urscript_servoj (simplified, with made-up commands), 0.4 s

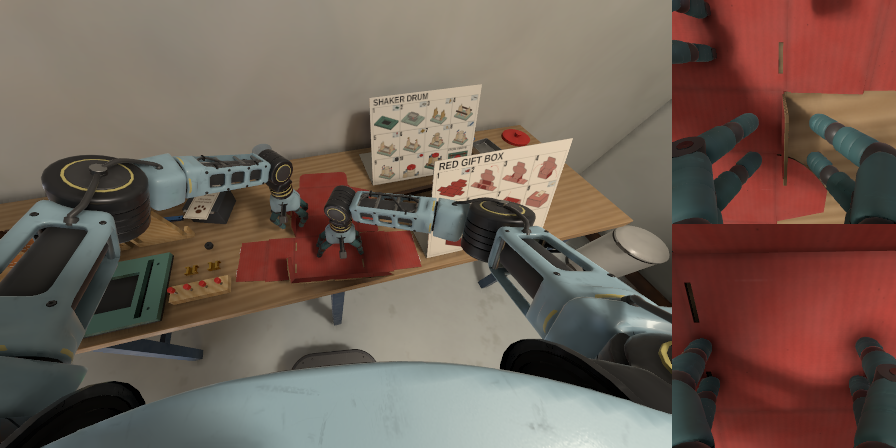R joints 61 19 -90 80 64 -76 -25, 455 -47 14, 0 0 -100, 1 100 0, 112, tips 19 -66 131, 19 66 131, -19 66 131, -19 -66 131. L joints 86 15 -119 64 102 -61 -43, 545 99 60, 0 -3 -100, -1 100 -3, 40, tips 19 28 131, 19 -28 131, -19 -27 131, -19 28 131. Torso joints 812. Base. Head -5 56. Camera 122 -6 650, 56 -5 -83, -9 -100 0
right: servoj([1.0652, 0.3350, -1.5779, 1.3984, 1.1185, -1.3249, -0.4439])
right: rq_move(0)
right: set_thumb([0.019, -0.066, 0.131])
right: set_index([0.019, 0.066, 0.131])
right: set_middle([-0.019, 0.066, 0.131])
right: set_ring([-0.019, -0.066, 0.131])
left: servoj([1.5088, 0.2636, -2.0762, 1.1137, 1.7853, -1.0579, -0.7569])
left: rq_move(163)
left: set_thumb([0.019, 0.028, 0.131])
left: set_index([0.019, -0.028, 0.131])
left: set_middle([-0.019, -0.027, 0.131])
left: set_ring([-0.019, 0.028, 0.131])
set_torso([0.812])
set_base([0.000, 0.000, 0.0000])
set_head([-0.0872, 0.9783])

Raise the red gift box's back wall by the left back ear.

right: servoj([1.0516, 0.3257, -1.5870, 1.3718, 1.1145, -1.3075, -0.4594])
right: rq_move(25)
right: set_thumb([0.018, -0.064, 0.132])
right: set_index([0.019, 0.063, 0.132])
right: set_middle([-0.019, 0.064, 0.131])
right: set_ring([-0.019, -0.061, 0.133])
left: servoj([1.5096, 0.2536, -2.0863, 1.1013, 1.7756, -1.0746, -0.7513])
left: set_ring([-0.019, 0.029, 0.131])
set_torso([0.811])
set_base([0.000, 0.000, 0.0001])
